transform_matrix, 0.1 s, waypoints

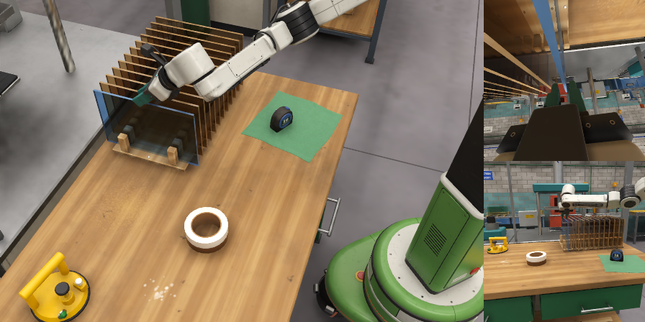R 456 757 233, 51 52 -69, -75 66 -5, 21. Camera -563 939 1105, 60 -28 -75, -42 -91 0
matrix: -0.429 -0.746 0.509 0.456 -0.539 0.663 0.519 0.757 -0.725 -0.052 -0.687 0.233; gripper: 0.021

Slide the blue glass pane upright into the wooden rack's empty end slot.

matrix: -0.430 -0.745 0.510 0.431 -0.540 0.665 0.515 0.732 -0.723 -0.054 -0.689 0.278
